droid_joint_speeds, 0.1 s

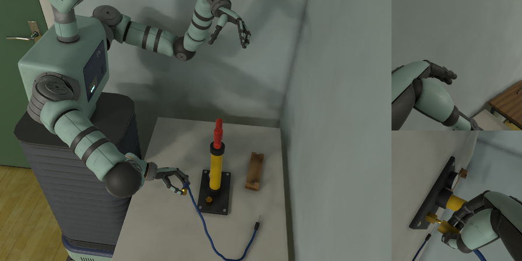R joints 69 48 -122 122 6 -107 93, 414 -196 820, 74 -48 -47, 55 83 2, 12, tips 13 26 104, 18 50 105, 3 50 105. L joints 76 13 1 95 91 -109 88, 523 -23 1300, -13 -80 -59, -94 28 -18, 81, tips 13 10 103, 18 -89 104, 3 -90 105. Torso joints 271. Base. Camera 555 -919 1799, -10 72 -69, 99 14 0

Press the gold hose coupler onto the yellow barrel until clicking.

[0.49, 0.22, -0.43, -0.52, -1.44, 1.69, -0.17, 1.00, 0.000, 0.000, 0.000, 0.000, 0.000, 0.000, 0.000, 0.000, 0.000, -0.02, -0.01, 0.00, 0.01, -0.01, 0.00, -0.01, 0.00, 0.000, 0.000, 0.000, 0.000, 0.000, 0.000, 0.000, 0.000, 0.000, 0.005, 0.000, 0.000, 0.00]
